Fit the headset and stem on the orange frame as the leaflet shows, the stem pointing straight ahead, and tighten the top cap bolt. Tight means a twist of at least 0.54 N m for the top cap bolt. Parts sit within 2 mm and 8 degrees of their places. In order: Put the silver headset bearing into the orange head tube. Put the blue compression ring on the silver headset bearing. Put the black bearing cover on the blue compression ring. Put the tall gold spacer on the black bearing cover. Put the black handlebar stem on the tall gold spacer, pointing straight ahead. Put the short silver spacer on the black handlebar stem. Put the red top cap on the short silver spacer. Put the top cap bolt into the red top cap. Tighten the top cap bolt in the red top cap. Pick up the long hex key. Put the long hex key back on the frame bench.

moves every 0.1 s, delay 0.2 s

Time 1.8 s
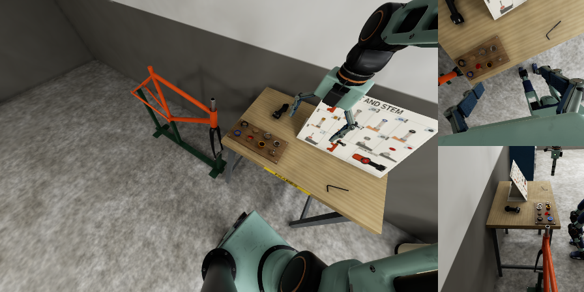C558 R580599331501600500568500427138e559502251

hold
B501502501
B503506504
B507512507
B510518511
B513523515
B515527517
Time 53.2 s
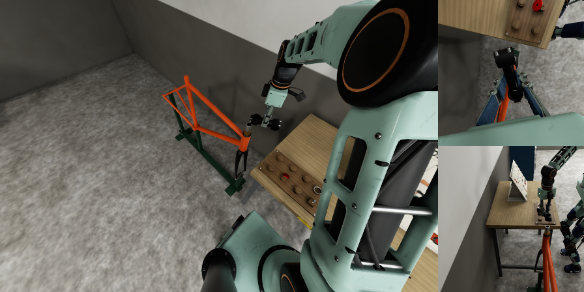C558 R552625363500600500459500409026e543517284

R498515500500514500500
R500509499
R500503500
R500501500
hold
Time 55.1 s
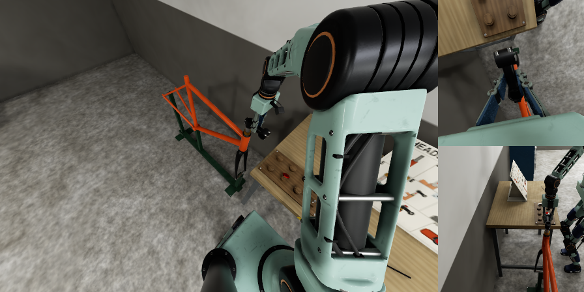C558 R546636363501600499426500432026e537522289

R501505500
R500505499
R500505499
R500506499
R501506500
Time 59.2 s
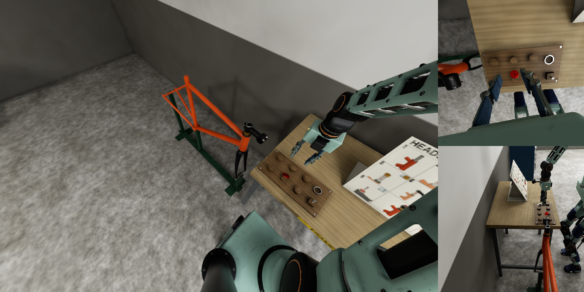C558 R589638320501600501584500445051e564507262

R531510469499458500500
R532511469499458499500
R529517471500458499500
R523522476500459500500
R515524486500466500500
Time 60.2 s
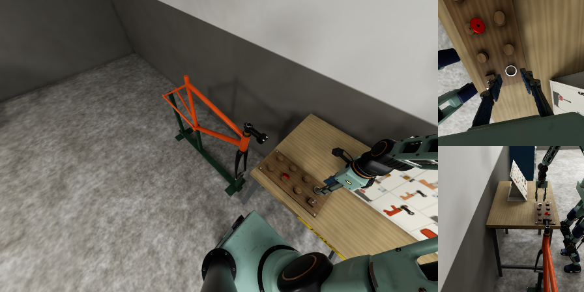C558 R614655296500600500574500567051e587513254

hold
hold
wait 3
R500513500
R500525499
R500525499
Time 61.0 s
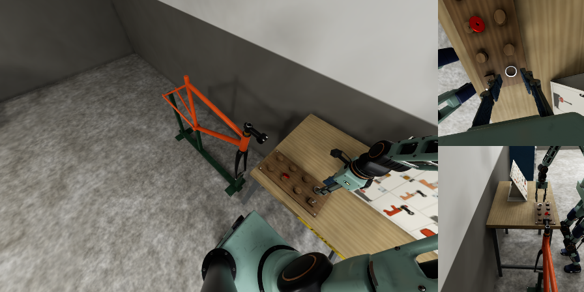C558 R614656296500600500574500567051e587513254

R500517500
R500509499
R501503500
hold
R500500500500500500474
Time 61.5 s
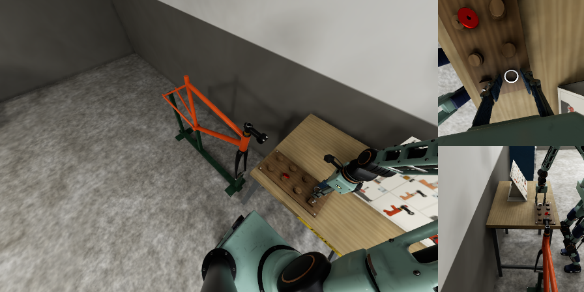C558 R614666296500600500574500567051e592519260

hold
hold
hold
hold
hold
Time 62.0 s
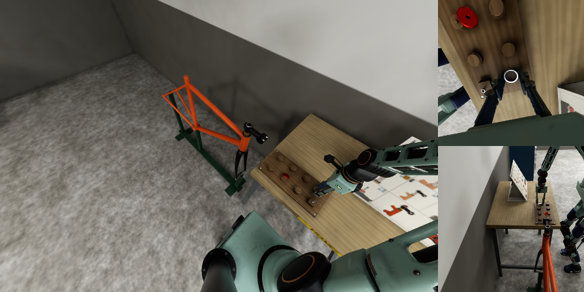C558 R614666296500600500574500567034e592519260

hold
hold
R500493500
R499485500
R497474502
R494466506
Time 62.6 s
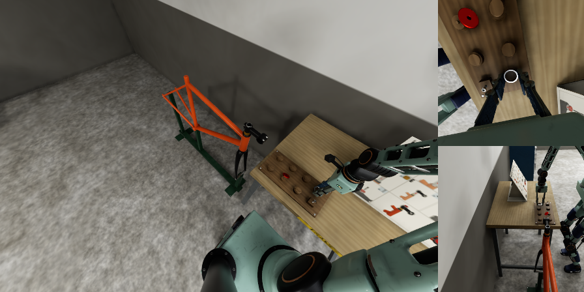C558 R614664296500600500574500567034e591518259

R485462516
R474465526
R465474535
R462483539
R461487540
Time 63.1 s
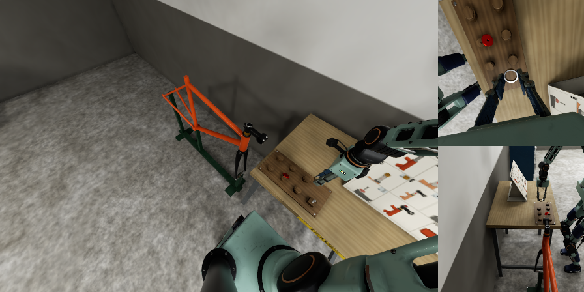C558 R605646304500600500574499567034e580509254

R459487540
R459487540
R461488539
R460488540
R460487540
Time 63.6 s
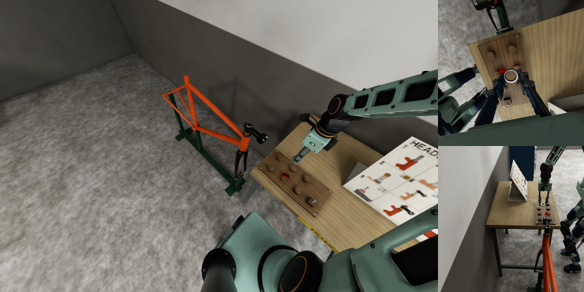C558 R584639326500600500574500567034e571509262

R460487540500500500500
R460488540
R460488540
R460487540
R460487540
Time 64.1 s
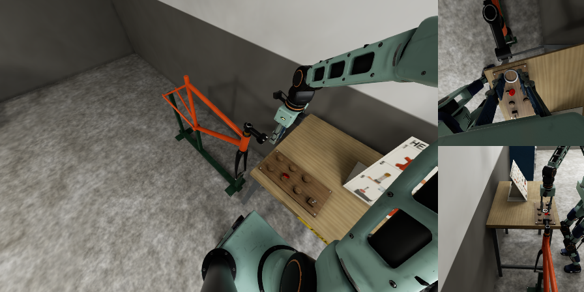C558 R562632347500600499574500567034e565513273

R461489539
R466496534
R471504529
R483513517
R492518508
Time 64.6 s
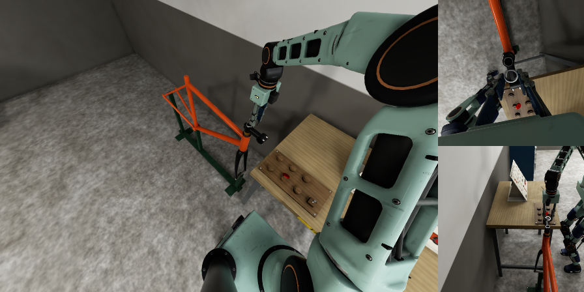C558 R542627367501600499574500567034e558521287

R498515502
R500510500
hold
hold
hold
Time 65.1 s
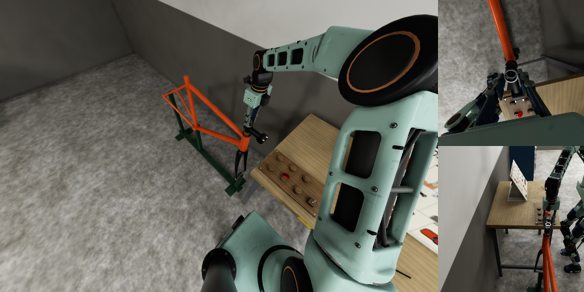C558 R539634371500600500574500567034e556527293

R500500500
R500501500
R500502500
R501503499
R501503499
R500503500
R500504500
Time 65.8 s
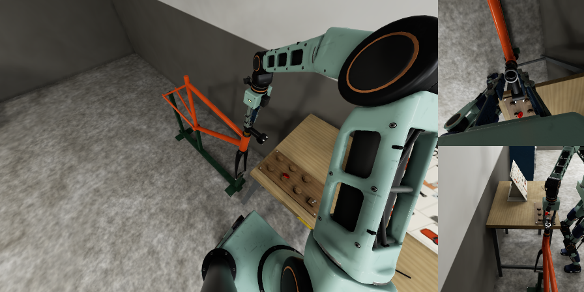C558 R539635371500600500574500567034e556527293

R500505500
R500505500
R500505500
hold
hold
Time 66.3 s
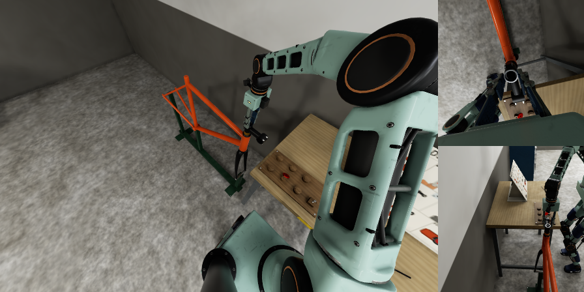C558 R539637371500600500574500567034e556528294

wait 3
R500501499
hold
hold
R500501499499500500513
hold
hold
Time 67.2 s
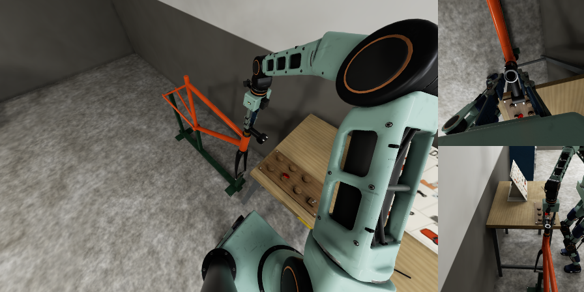C558 R539638371500600500574500567034e556528294

hold
hold
hold
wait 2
R500493500
R501485500
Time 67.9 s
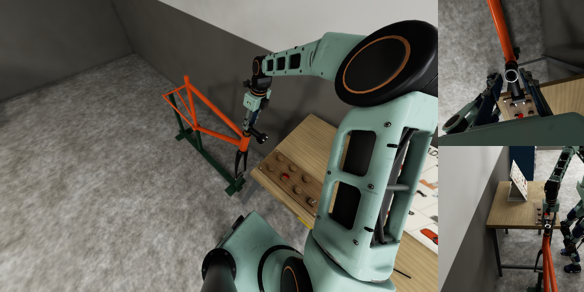C558 R539638370500600500574500567047e556528294

R504474498
R509469493500501500504
R523477481498506499500
R537493469495513497500
R545508463492522495500
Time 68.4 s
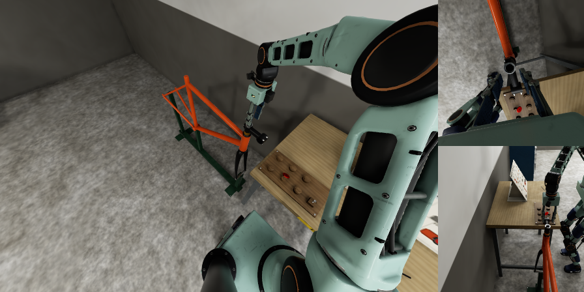C558 R542627368500600500575500566049e556524290

R545517463489528494500
R545521463487531494500
R545522463486532496500
R545521463486531498500
R545521463486531499500
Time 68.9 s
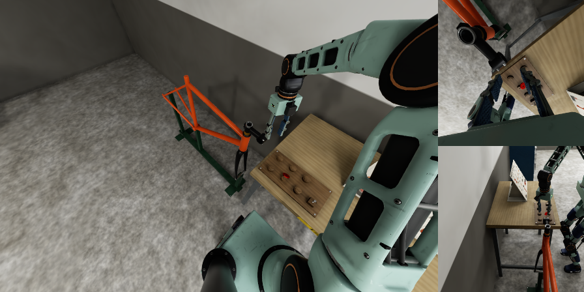C558 R566633348505598481597500525051e561520285

R543523462485532500500
R538525462486531502500
R525529466487531504500
R510530472488530505500
R499526480490524505500
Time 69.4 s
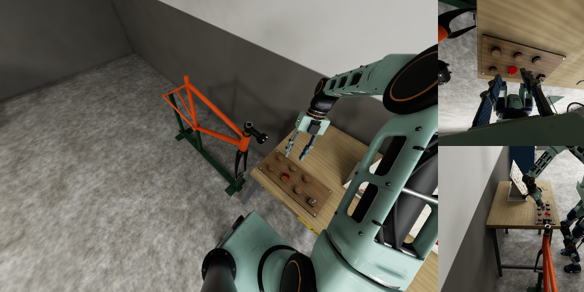C558 R588646328484590458594501466051e574530290

R495520486493518504500
R495513492497509502500
R497508496
R498503499
R499501500
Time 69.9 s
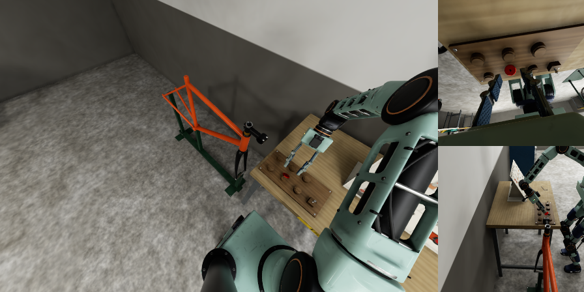C558 R587657319463582456577500437051e584540293

hold
hold
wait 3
R496510495
R492519490500500499500
R492519490
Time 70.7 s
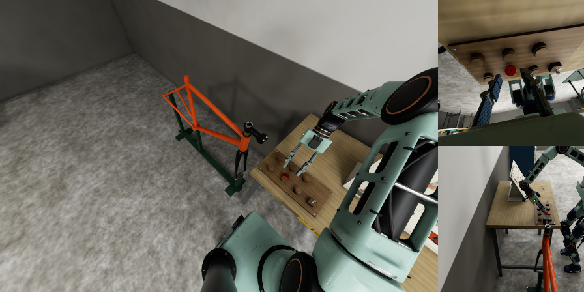C558 R587657319464582456578500437051e584540293

R495512494
R498506497
R499502499
hold
R500500500500500500474
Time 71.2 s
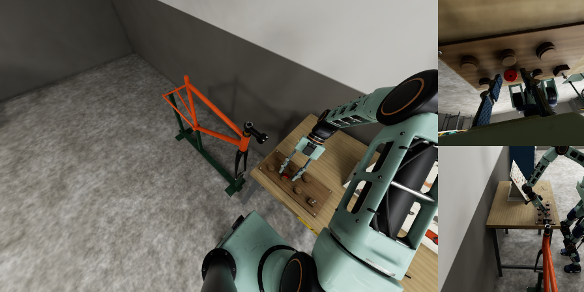C558 R584665316465582456578500437051e584542294

hold
hold
hold
hold
hold
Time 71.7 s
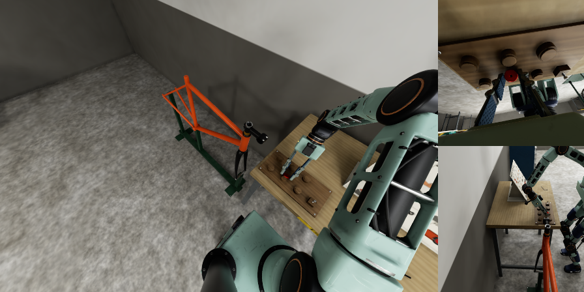C558 R584665316465582456578500437034e584542294

hold
hold
R500493500
R500485500
R498473502
R496465505501499500500
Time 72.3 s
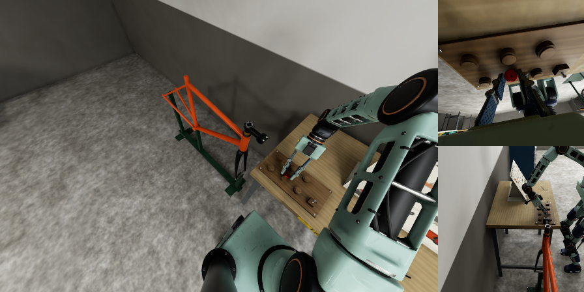C558 R584663315465582456578500437034e584541293

R489456514502493499500
R480454524504487497500
R471462535507478495500
R466473541510472495500
R462479546512468496500
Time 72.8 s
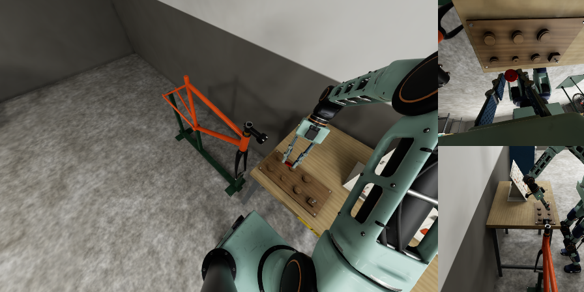C558 R578642323473586456585500448034e576530288

R461482547514468497500
R462484547514469499500
R462483548514469501500
R461483548514469502500
R461485546514469504500
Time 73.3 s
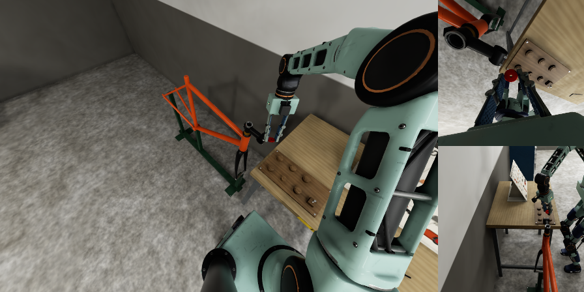C558 R558631348501595470600500504034e559525291

R467493539513469505500
R474502533512470506500
R484512520510475506500
R493518509507482505500
R499516502504491503500
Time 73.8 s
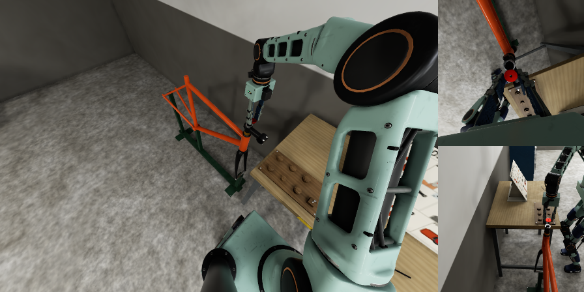C558 R540627370503600495581500558034e553526293

R500510500
R500505499
hold
R501500500
hold
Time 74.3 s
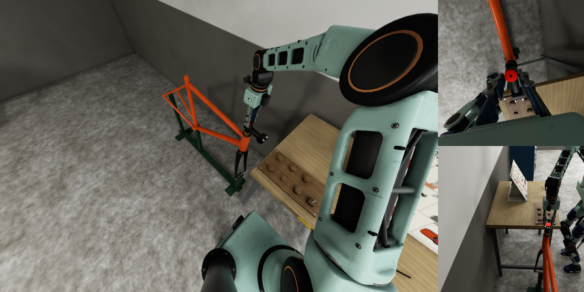C558 R539633371500600500574500568034e556526293

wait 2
R500501500
R500502500
R500503499
R500503499
R500503500
R500503500
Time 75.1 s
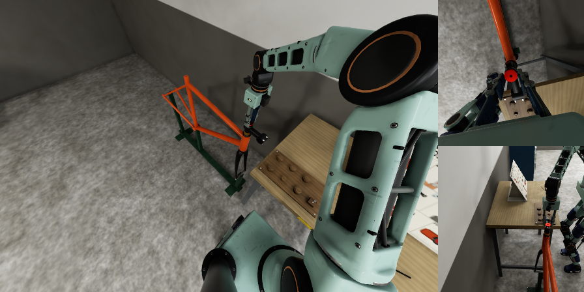C558 R539634371500600500574500567034e556527293

R500503500
R500503500
hold
hold
R500501500500500501513
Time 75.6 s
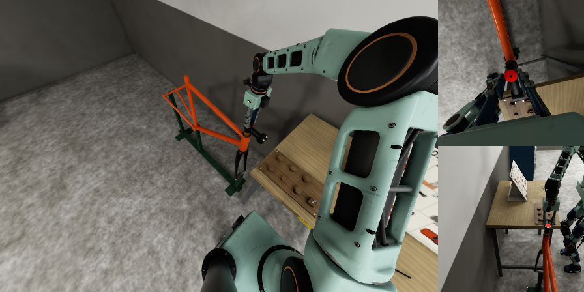C558 R539636371500600500574500567034e556527293

hold
hold
R500501500
hold
hold
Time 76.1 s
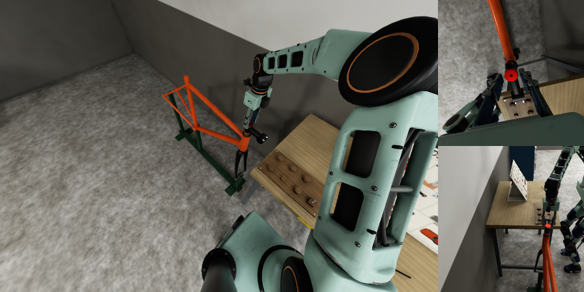C558 R539636370500600500574500567047e556527293

R500493500
R500485500
R502474497
R506469491499500500479
R517472478500497500500
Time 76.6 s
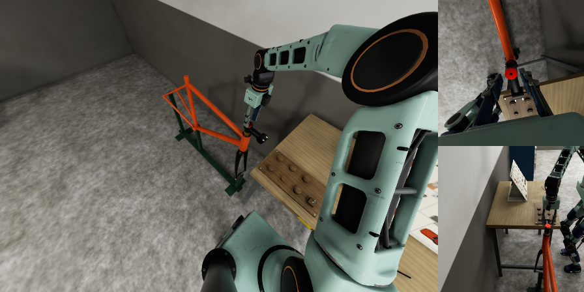C558 R539632370500600500574500567047e556526292

R527482465500493500500
R533495456500489500500
R534506453499486500500
R533511454499485500500
R534511455499484500500
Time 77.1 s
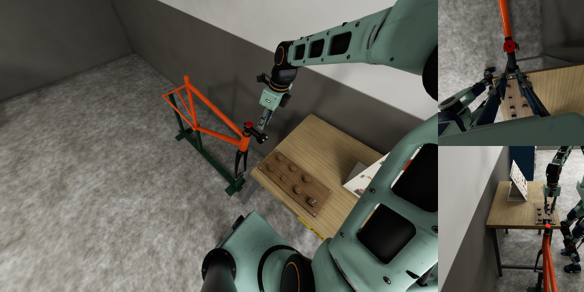C558 R551623354500600501565500576026e560514278

R534510454500484500500
R534511454500485500500
R533510454499485499500
R534511454499484499500
R534510454499484500500
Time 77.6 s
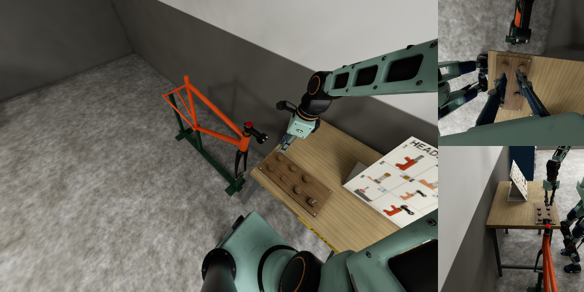C558 R570629329500600501541499591026e565506260

R534510454499485500500
R534511454500485500500
R534511454500484499500
R534511454499484499500
R533511456499484499500
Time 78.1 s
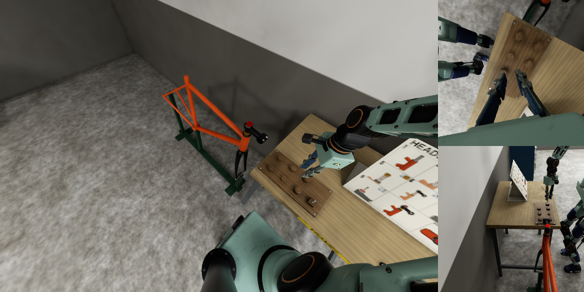C558 R588635304499600501513499599026e566502247

R528516462500484500500
R522521470500485500500
R513523483499488499500
R505521493499491499500
R501515498500495499500
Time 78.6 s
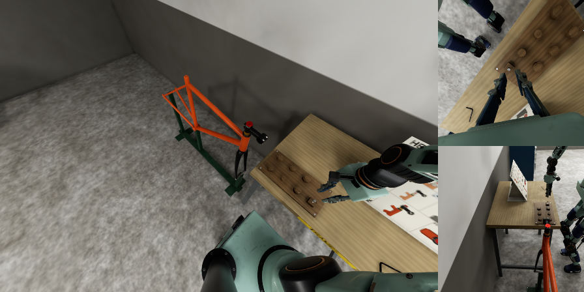C558 R602643284499600501484499599026e572503240

R500509500500498499500
hold
hold
R501500500
hold
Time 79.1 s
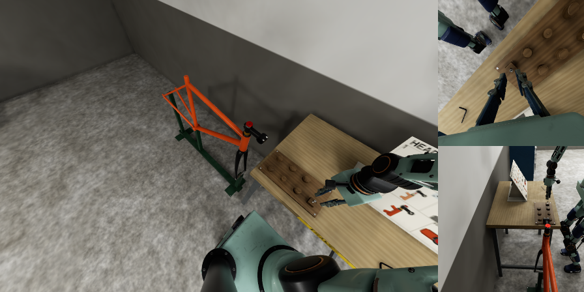C558 R603649283500600500478500597026e578506242

hold
hold
hold
R499513500
R498526500
R498526500
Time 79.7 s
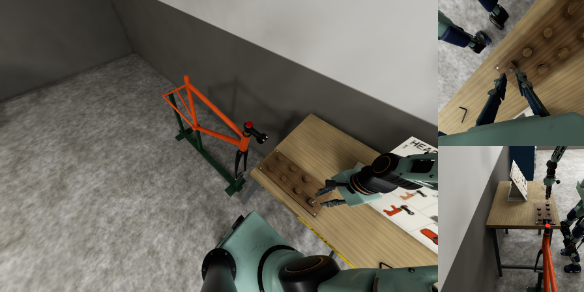C558 R603650283500600500478500598026e578506242

R499516500
R499507499
hold
hold
R499500500500500500474
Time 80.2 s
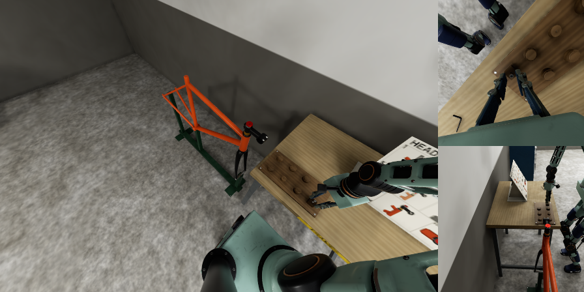C558 R603659283500600500478500597026e585510248

hold
R500500500
hold
hold
hold
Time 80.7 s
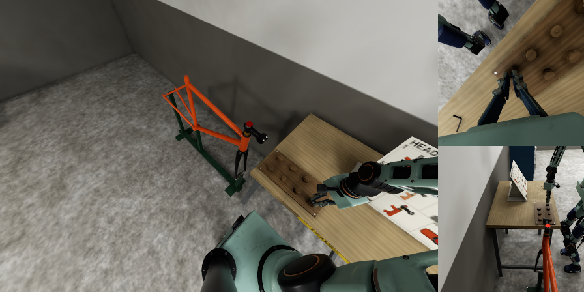C558 R603659283500600500478500597009e585510248

hold
hold
R500493501
R500486501
R500480500
R500475500
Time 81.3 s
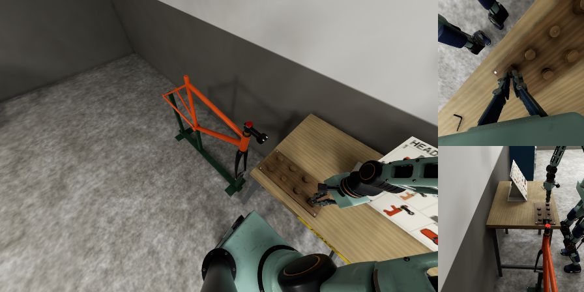C558 R602657283500600500478500597009e584510248

R497468504
R493463510500499500500
R484464522500495501500
R476469534500491501500
R470478542500486501500
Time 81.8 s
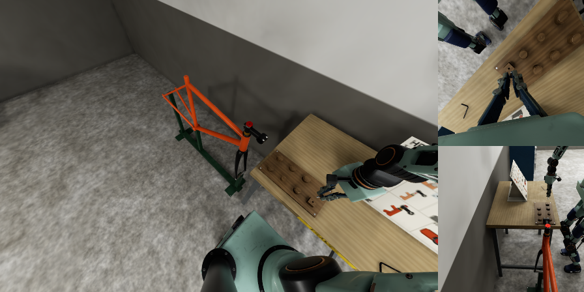C558 R600641286501600500477500597009e572503240

R467486545500481501500
R467489546500479500500
R467489546500480500500
R466488547501480501500
R466489547501479501500
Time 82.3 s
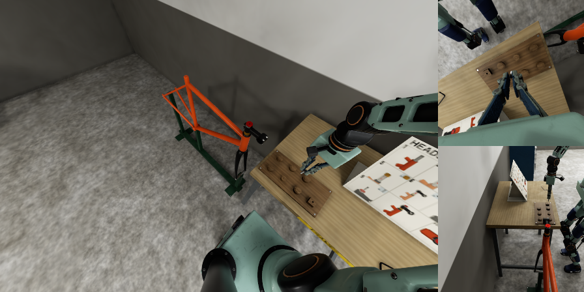C558 R584631309501600499448501585009e567502244

R467489546501479501500
R467489545501480500500
R467488545501480500500
R466488546501479500500
R467489546500480501500
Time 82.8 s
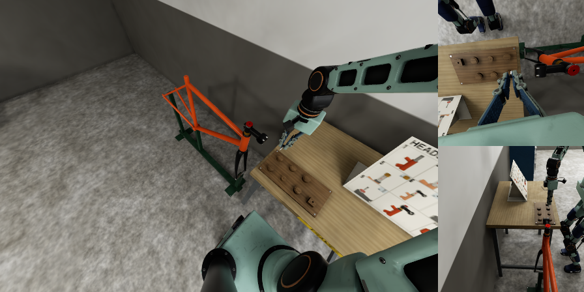C558 R566624334500600500420501560009e572508258

R467489545500480501500
R467489545501480500500
R467490545502479500500
R471497540501480500500
R476505533501480500500
